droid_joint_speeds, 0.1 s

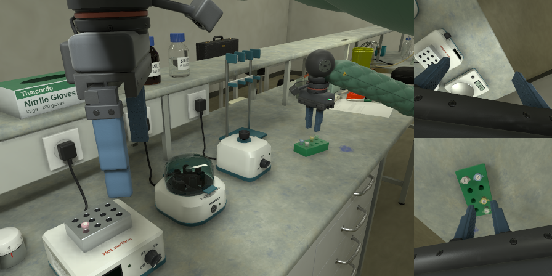R joints -59 60 81 120 -95 113 -27, 335 -772 83, 0 0 -100, 45 -89 0, 27. L joints 115 14 -94 78 -66 97 -115, 803 -98 328, 0 0 -100, 0 100 0, 110. Torso joints 586. Camera 737 199 465, -4 -92 -39, -100 5 -3

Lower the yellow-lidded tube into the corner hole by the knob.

[-0.01, -0.07, -0.15, 0.01, -0.10, -0.14, -0.05, 0.75, 0.00, 0.00, 0.00, 0.00, 0.00, 0.00, 0.00, 0.00, -0.001]
